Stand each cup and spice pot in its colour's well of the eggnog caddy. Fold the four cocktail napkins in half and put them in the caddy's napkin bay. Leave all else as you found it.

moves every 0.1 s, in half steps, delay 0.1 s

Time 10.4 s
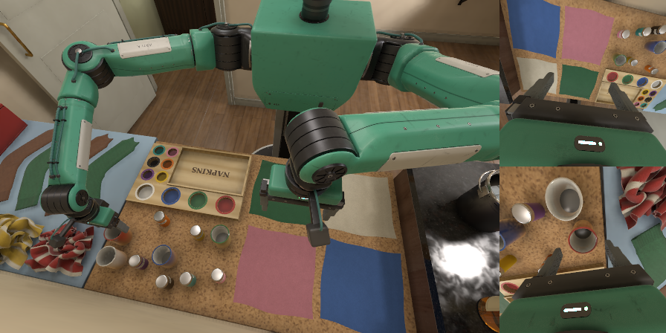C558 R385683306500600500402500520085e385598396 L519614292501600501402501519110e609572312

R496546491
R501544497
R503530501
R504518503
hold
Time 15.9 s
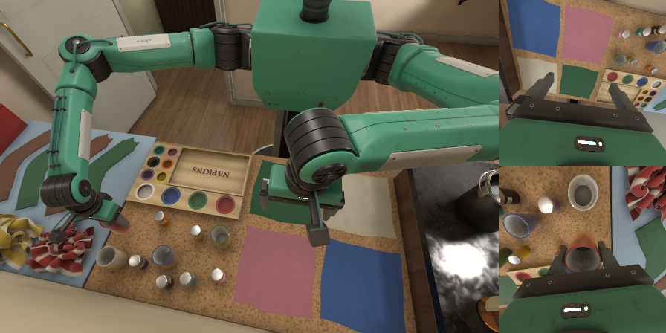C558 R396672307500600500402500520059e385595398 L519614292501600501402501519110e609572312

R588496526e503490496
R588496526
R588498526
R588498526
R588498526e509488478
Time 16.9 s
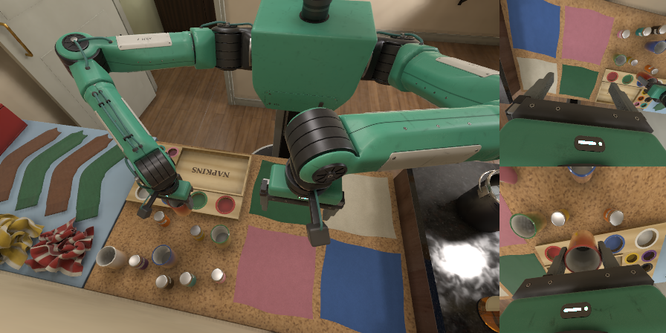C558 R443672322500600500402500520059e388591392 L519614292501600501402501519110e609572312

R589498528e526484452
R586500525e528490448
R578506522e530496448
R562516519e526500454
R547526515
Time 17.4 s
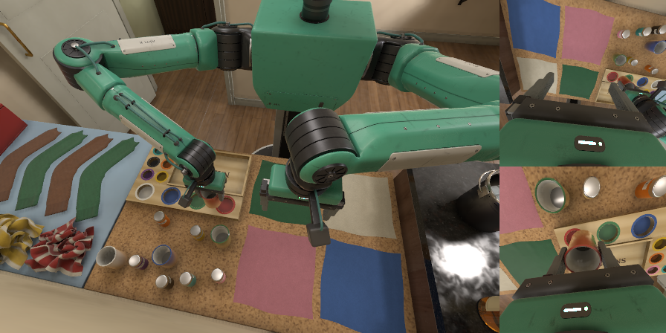C558 R466673328499600500402499520059e395588380 L519614292501600501402501519110e609571312

R531538509
R518546505
R508544503
R504536503
R501524502
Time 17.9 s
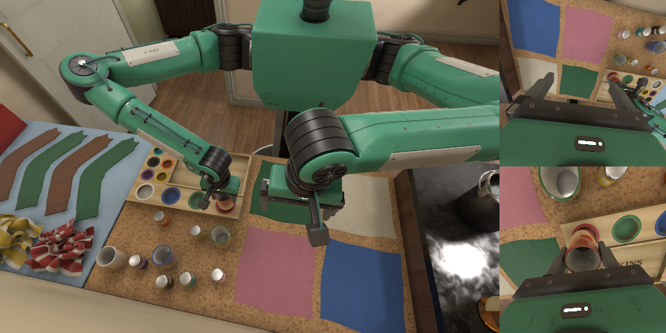C558 R473684331500600501402500520059e399592372 L519614292501600501402501519110e609571312

R501512502
hold
hold
R501498502
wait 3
R500498504
R496500506
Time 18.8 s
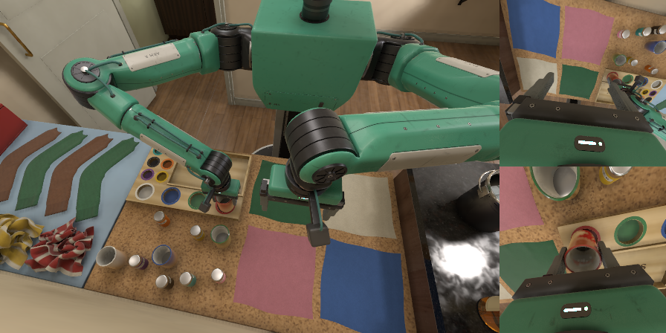C558 R473688331500600500402500520059e399595371 L519614292501600501402501519110e609571312

R496502506
R496500506501500502500
hold
R501498502
hold
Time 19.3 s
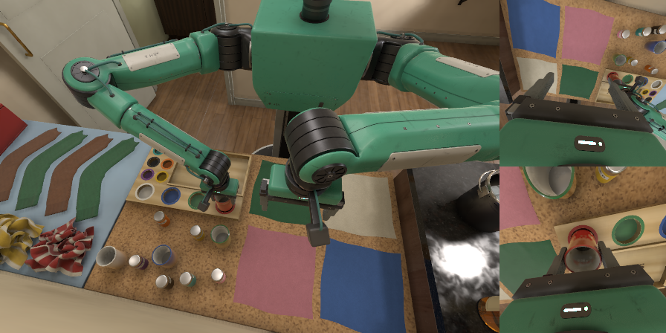C558 R472689332499600501402499520059e398595372 L519614292501600501402501519110e609571312

hold
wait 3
R501498502e505494496
hold
hold
hold
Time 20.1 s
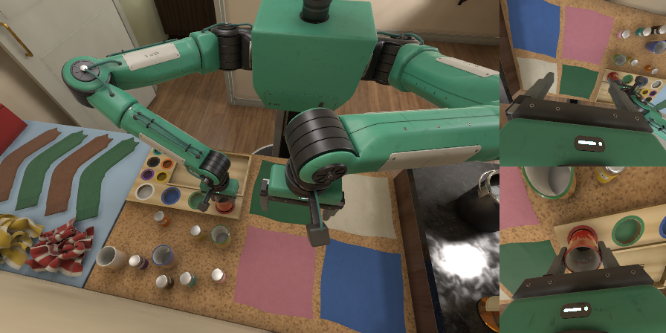C558 R472689332499600501402499520059e398594372 L519614292501600501402501519110e609572312

R503500501
R503504501
R501506502
R501506502
R501506502
R503506501
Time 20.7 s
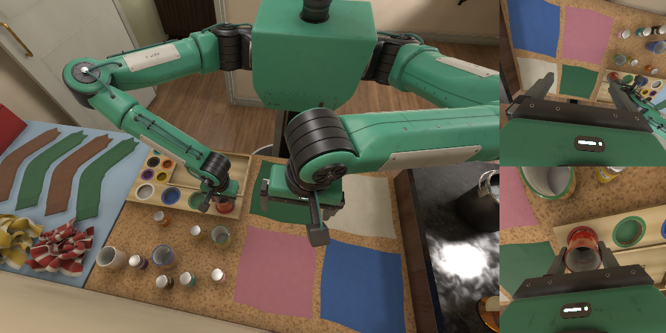C558 R472691332499600501402499520059e398595371 L519614292501600501402501519110e609571312

R503506501
R504508503
R502506504
R501506502
R501504502
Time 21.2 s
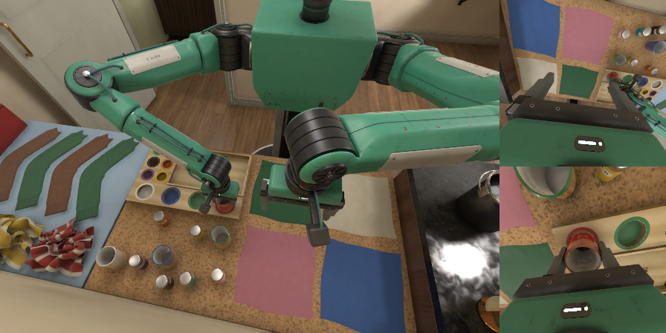C558 R472693332499600501402499520059e399596370 L519614292501600501402501519110e609571312

hold
R501498502
hold
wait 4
R503498501500500500519
hold
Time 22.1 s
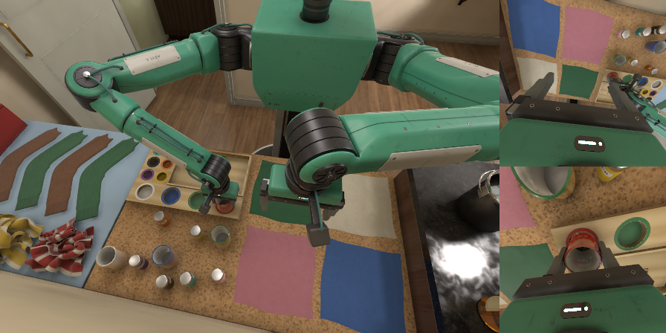C558 R472694332500600501402499520059e399597370 L519614292501600501402501519110e609572312

hold
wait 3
R501492502
R501482502
R504468503
R503456501
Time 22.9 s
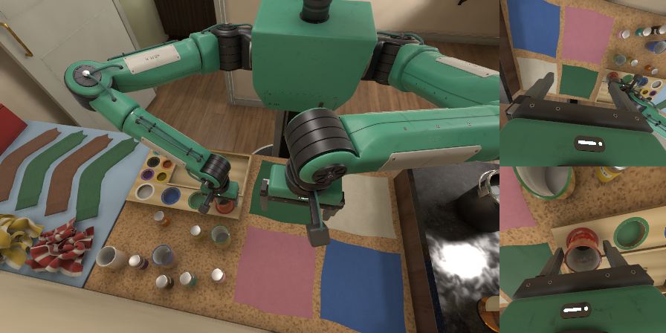C558 R472692332500600501402499520078e398596371 L519614292501600501402501519110e609571312

R502450495
R502450486
R501460470
R500474458e513484485
R499486443e519488475
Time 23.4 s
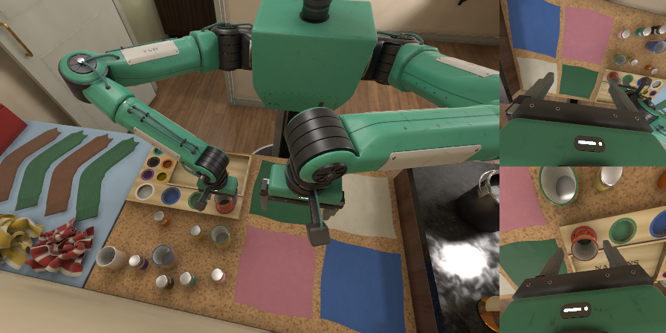C558 R472681328500600501402499520078e398591373 L519614292501600501402501519110e609572312

R498498432
R500510427
R499518429500498500500
R499516438
R500510453499500498500e519510475
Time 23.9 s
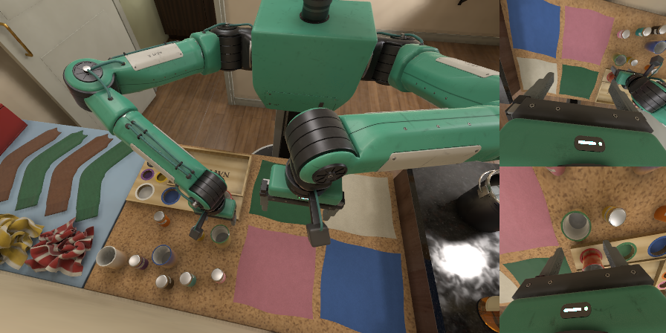C558 R471681311499600501402499520078e404592364 L519614292501600501402501519110e609572312

R499504470e517502481
R500500482e510502488
hold
hold
hold
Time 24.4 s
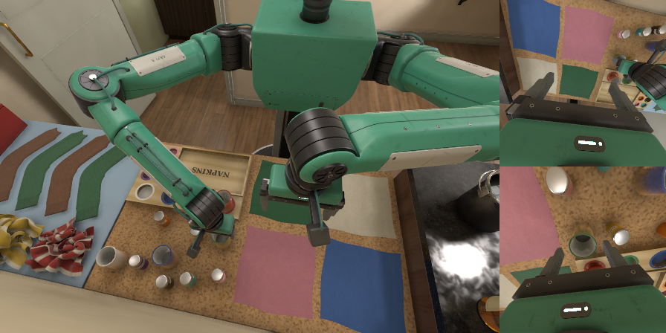C558 R470683301500600501402500519078e408593360 L519614292501600501402501519110e609571312

R501504502
R503512501
R502526499
R502536499498500501500
R503542501
R503540501498500501500
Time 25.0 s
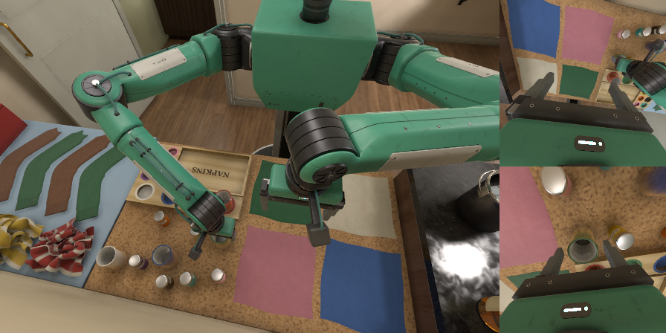C558 R470689301500600501402500519078e408596359 L519614292501600501402501519110e609571312

R501530502
R500516500
hold
R501500502
R501498502498500501496
